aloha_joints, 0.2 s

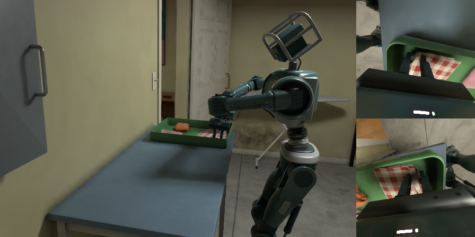R joints 75 67 -93 125 -109 77 -30, 371 -264 29, 9 1 -100, -100 1 -9, 24. L joints 82 14 -100 105 -106 81 3, 379 -10 29, 10 0 -100, 100 -2 10, 24. Torso joints 458. Base. Camera 222 1588 561, 22 -94 -25, -97 -24 2
[1.439, 0.247, -1.747, 1.837, -1.849, 1.411, 0.044, 0.22, 1.302, 1.173, -1.618, 2.173, -1.902, 1.337, -0.518, 0.22, 0.458, 0.000, 0.000, 0.000]

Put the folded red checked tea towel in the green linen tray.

[1.431, 0.250, -1.731, 1.820, -1.794, 1.419, 0.013, 0.22, 1.305, 1.165, -1.614, 2.154, -1.845, 1.363, -0.541, 0.22, 0.458, 0.000, 0.000, 0.000]
